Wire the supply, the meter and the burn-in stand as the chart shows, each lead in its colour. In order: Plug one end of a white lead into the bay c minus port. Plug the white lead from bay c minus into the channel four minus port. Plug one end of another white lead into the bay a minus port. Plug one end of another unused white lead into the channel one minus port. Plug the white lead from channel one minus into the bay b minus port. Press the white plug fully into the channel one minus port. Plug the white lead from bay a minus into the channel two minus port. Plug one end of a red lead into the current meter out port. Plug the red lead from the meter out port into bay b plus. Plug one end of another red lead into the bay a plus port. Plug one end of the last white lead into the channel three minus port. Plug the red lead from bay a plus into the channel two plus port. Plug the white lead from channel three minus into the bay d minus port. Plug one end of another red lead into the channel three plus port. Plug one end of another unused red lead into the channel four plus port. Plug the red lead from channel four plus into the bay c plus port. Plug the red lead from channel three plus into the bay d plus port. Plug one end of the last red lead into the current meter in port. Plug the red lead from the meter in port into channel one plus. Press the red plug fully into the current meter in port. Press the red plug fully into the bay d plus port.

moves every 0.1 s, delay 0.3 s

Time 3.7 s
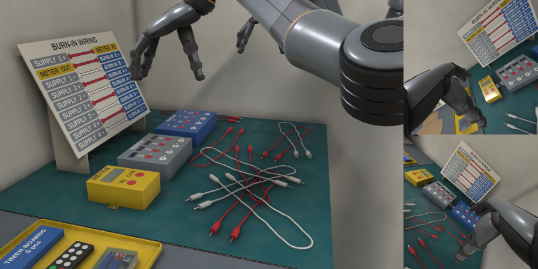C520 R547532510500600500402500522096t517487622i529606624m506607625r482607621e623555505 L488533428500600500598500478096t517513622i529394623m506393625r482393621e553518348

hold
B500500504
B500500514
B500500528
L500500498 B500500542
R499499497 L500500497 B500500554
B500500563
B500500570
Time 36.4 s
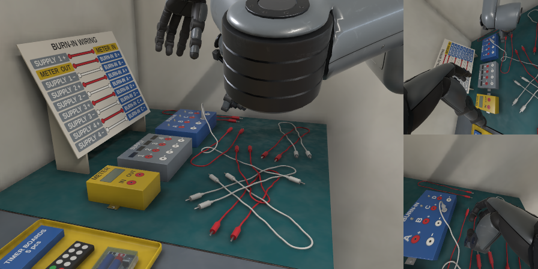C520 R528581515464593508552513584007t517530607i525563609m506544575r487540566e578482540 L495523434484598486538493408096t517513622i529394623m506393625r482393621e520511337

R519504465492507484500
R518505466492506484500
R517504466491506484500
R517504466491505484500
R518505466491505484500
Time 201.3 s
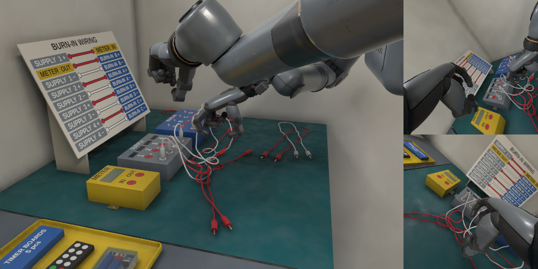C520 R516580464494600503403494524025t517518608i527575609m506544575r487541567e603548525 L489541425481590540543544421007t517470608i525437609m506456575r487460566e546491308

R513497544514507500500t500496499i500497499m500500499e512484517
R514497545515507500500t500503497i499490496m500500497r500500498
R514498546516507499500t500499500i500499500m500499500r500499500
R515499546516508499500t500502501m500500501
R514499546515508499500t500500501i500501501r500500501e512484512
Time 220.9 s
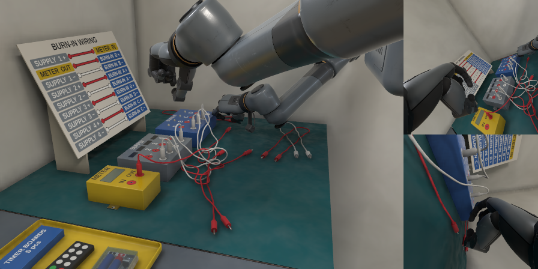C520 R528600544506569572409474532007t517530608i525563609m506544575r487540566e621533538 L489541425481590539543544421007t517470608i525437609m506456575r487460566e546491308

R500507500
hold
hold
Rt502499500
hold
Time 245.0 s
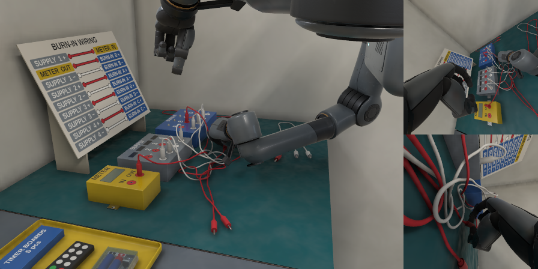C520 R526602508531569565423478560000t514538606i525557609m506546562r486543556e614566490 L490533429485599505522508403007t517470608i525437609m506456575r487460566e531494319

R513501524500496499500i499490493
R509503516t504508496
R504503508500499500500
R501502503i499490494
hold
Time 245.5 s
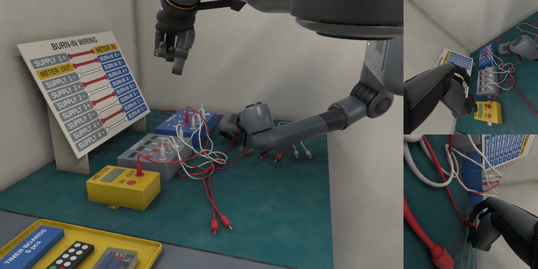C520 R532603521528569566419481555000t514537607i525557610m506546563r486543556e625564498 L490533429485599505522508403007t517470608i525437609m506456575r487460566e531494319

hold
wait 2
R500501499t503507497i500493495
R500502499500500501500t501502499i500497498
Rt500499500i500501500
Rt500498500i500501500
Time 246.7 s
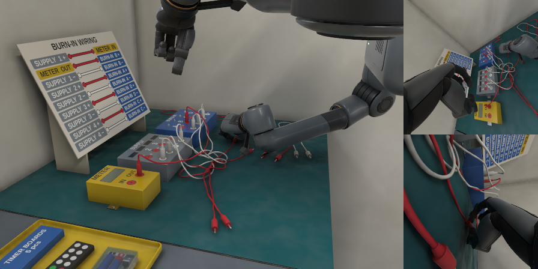C520 R533604521527570566419480555001t514534607i525559610m506546563r486543556e625564498 L490533429485599505522508403007t517470608i525437609m506456575r487460566e531494319

R499501497t502499501m500499507r500499505
R500501499m500500506r500499505
R500501500r500499504
Rr500499503
hold
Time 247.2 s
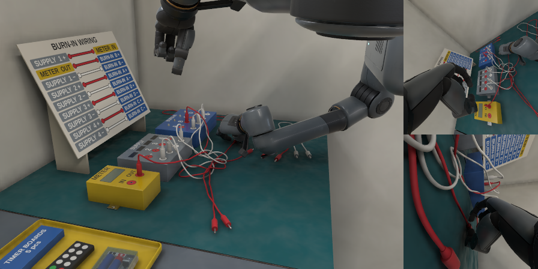C520 R531604518527570566419480554007t517530607i525563609m506543571r487541562e624564497 L490533429485599505522508403007t517470608i525437609m506456575r487460566e531494319

Rr500500501
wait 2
R501501500
R501502499m500500501
R502502499
R502502499i500499500
Rt501499500i500499500
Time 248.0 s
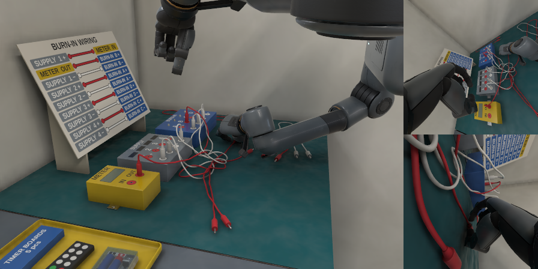C520 R532605518527570566419480554007t517530607i525564609m506544575r487540567e624564497 L490533429485599505522508403007t517470608i525437609m506456575r487460566e531494319

hold
Rt501498501
hold
Rt501501501i500497500
R501504500t500504501i499495500
R501505500
Ri499495500
Rt500503500i499495500
hold
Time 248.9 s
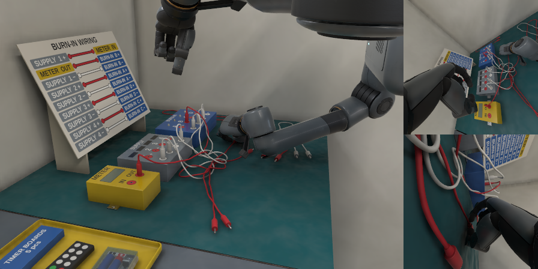C520 R532605518527570567419479554003t517533608i525562609m506544575r487540567e624564497 L491533429485599505522508403007t517470608i525437609m506456575r487460566e531494319

Rt500503500i499494500
R503501499t500499499
R503496499t501501498i500497498
R502491500t502507495i500493495m500500497r500500498
R500486501t502514493i499490493r500500497
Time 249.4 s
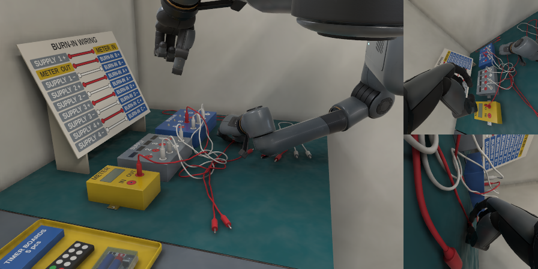C520 R532604518527570566419479555000t517535608i525559610m506544575r487540567e624564497 L490533429485599505522508403007t517470608i525437609m506456575r487460566e531494319

R500490500t502509496i500494496m500500497
Rt502506497i500496497m500500497r500500497e498499504
Rm500500497r500500497
Ri500495497m500500497r500500497
Rt501506498m500500497r500500497
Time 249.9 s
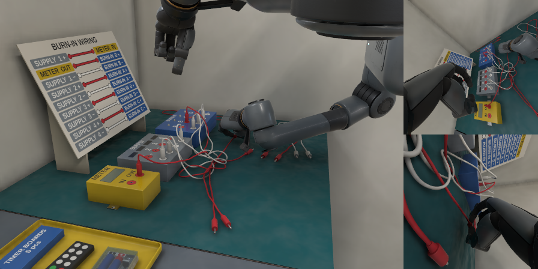C520 R532600518527570566419480555000t516536607i525558609m506544571r487541563e625564498 L490533429485599505522508403007t517470608i525437609m506456575r487460566e531494319

R500499500t501507497i499493497m500500497
R500495500t502509496i499491496m500500497r500501497
R500488500m500500497
R499477500t502510496
R497467501501499500500i499490495m500501498r500501499
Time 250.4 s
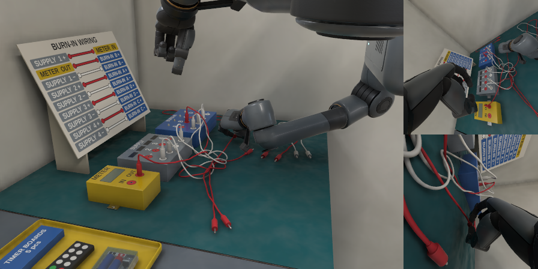C520 R532599518527570566419480555000t516536607i525558609m506544566r487541559e625564498 L490533429485599505522508403007t517470608i525437609m506456575r487460566e531494319

R493460502501497500500
R488458504500494500500
R480463508500490500500
R473470511500486500500
R468479512499483500500t503512494i499488493e490491522
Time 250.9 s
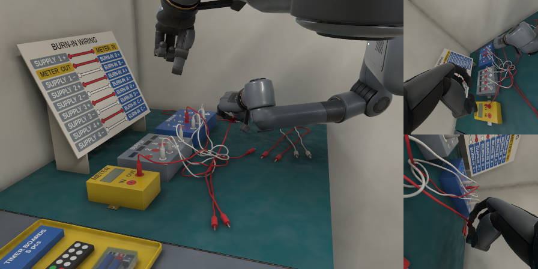C520 R529582519524569568416480551000t516536607i525558609m506545564r486542557e623563500 L490533429485599505522508403007t517470608i525437609m506456575r487460566e531494319

R467488513499482500500t504514492i499486491
R467493513499481500500t505517491i499485489
R468496512498481501500t505519489i499483487
R469497512497481501500t505521488i498481486
R469498512496481500500t505521487i498480485
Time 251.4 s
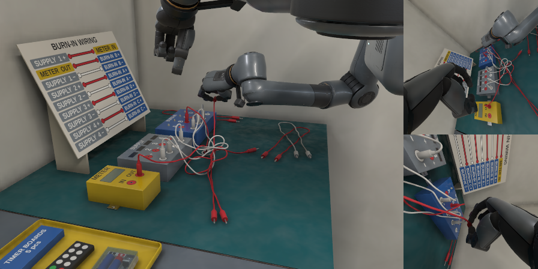C520 R512572526503570571405481523000t516536607i525558609m506545564r486542557e617559510 L490533429485599505522508403007t517470608i525437609m506456575r487460566e531494319

R470499511495481500500t506521487
R471499510494481500500
R472500509494482499500
R474499509493483498500
R477499508490485496500
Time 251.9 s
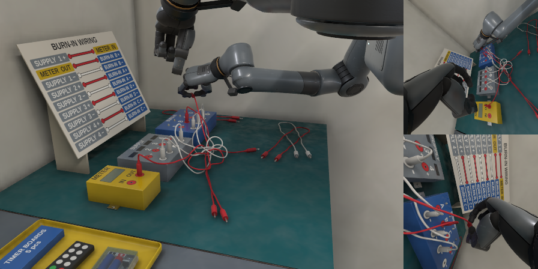C520 R494571531480575563402482490000t516537608i525558609m506545564r486542557e614553520 L490533429485599505522508403007t517470608i525437609m506456575r487460566e531494319

R481499506487488495500e485476523
R487499504485492494500
R493498501485495493500
R497498498484498492500
R500498497483500491500
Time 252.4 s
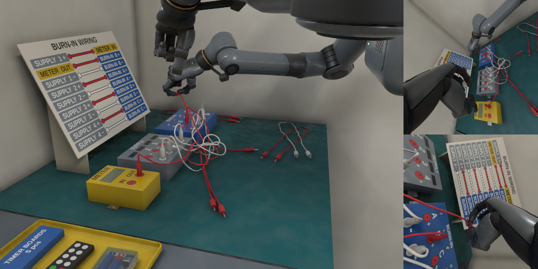C520 R483572534473587541406485470000t516537608i525558609m506545564r486542557e606541532 L490533429485599505522508403007t517470608i525437609m506456575r487460566e531494319

R501498496483501491500
R501498496483501491500
R501499495482502491500t506520488i499481486r500501499
R501499495482502491500
R502499495483501491500
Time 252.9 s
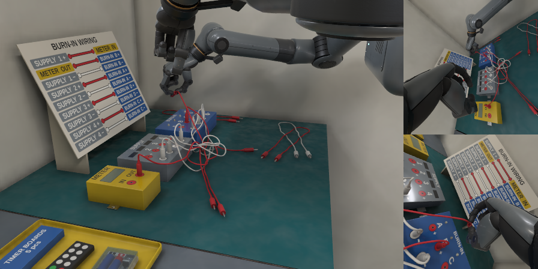C520 R483571531488598513404492472000t516537608i525558609m506545564r486542557e600535535 L490533429485599505522508403007t517470608i525437609m506456575r487460566e531494319

R502499496484501491500t505516491i499484489m500500499
R502500496483502491500t505514492i499486490
R502500495483502492500t504510495i499490493
R502501495483502492500
R502502496483502492500
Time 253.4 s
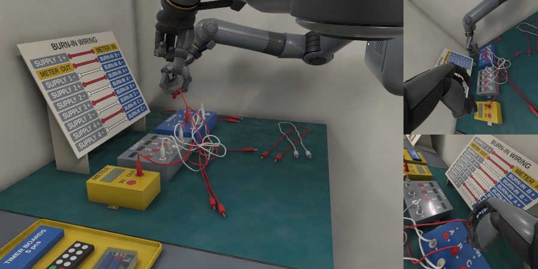C520 R484571528505598481403500477000t516536608i525558609m506545563r486543556e593533534 L490533429485599505522508403007t517470608i525437609m506456575r487460566e531494319

R503503496483502492500
R503504495483502492500
R503509495484502492500
R503513496485501493500
R503518497488499495500
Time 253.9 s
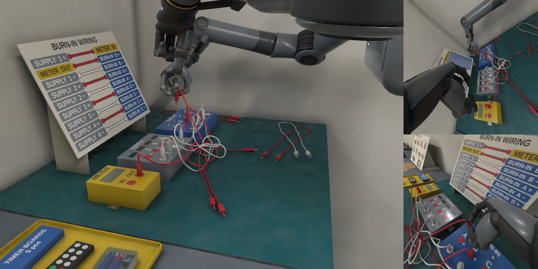C520 R486572524518585451403508479000t517536608i525558609m506545563r486543556e587533532 L490533429485599505522508403007t517470608i525437609m506456575r487460566e531494319

R502521497492497497500t503511494i499489493m500500501
R501518498496497498500t503513493i499487492
R500513499498497499500t504516491i499485490
R500507499t504515492i499486491
R500503500t503510495i499490494m500501499
